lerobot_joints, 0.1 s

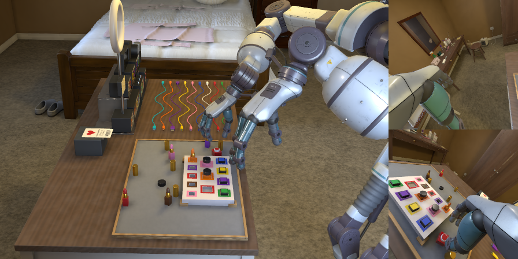R joints 63 86 -67 130 35 -53 66, 542 -389 106, 0 0 -100, 100 -5 0, 44, tips 22 26 154, 34 90 155, 9 90 154. L joints 97 48 -52 109 51 -105 63, 749 258 431, 0 0 -100, -94 -34 0, 119, tips 22 14 152, 30 -130 154, 6 -130 154. Torso joints 485. Camera 1245 1067 962, -34 -82 -46, -93 38 2
{"right_j1.pos": 63.4, "right_j2.pos": 85.6, "right_j3.pos": -66.5, "right_j4.pos": 130.1, "right_j5.pos": 35.4, "right_j6.pos": -53.1, "right_j7.pos": 66.3, "right_grip.pos": 37, "right_thumb_x.pos": 21.6, "right_thumb_y.pos": 25.7, "right_thumb_z.pos": 153.6, "right_index_x.pos": 33.5, "right_index_y.pos": 90.1, "right_index_z.pos": 154.9, "right_middle_x.pos": 8.8, "right_middle_y.pos": 89.9, "right_middle_z.pos": 154.5, "left_j1.pos": 97.5, "left_j2.pos": 47.9, "left_j3.pos": -52.3, "left_j4.pos": 109.1, "left_j5.pos": 51.3, "left_j6.pos": -105.3, "left_j7.pos": 63.1, "left_grip.pos": 100, "left_thumb_x.pos": 21.6, "left_thumb_y.pos": 13.5, "left_thumb_z.pos": 151.9, "left_index_x.pos": 29.9, "left_index_y.pos": -129.7, "left_index_z.pos": 153.6, "left_middle_x.pos": 5.8, "left_middle_y.pos": -130.2, "left_middle_z.pos": 154.5, "t1.pos": 485.1}

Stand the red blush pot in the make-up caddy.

{"right_j1.pos": 61.3, "right_j2.pos": 84.6, "right_j3.pos": -67.5, "right_j4.pos": 128.8, "right_j5.pos": 32.0, "right_j6.pos": -51.5, "right_j7.pos": 67.8, "right_grip.pos": 37, "right_thumb_x.pos": 21.7, "right_thumb_y.pos": 25.7, "right_thumb_z.pos": 153.7, "right_index_x.pos": 33.5, "right_index_y.pos": 90.0, "right_index_z.pos": 155.0, "right_middle_x.pos": 8.8, "right_middle_y.pos": 89.8, "right_middle_z.pos": 154.5, "left_j1.pos": 97.5, "left_j2.pos": 47.9, "left_j3.pos": -52.3, "left_j4.pos": 109.1, "left_j5.pos": 51.3, "left_j6.pos": -105.3, "left_j7.pos": 63.1, "left_grip.pos": 100, "left_thumb_x.pos": 21.6, "left_thumb_y.pos": 13.5, "left_thumb_z.pos": 151.9, "left_index_x.pos": 29.9, "left_index_y.pos": -129.7, "left_index_z.pos": 153.6, "left_middle_x.pos": 5.8, "left_middle_y.pos": -130.2, "left_middle_z.pos": 154.5, "t1.pos": 485.0}
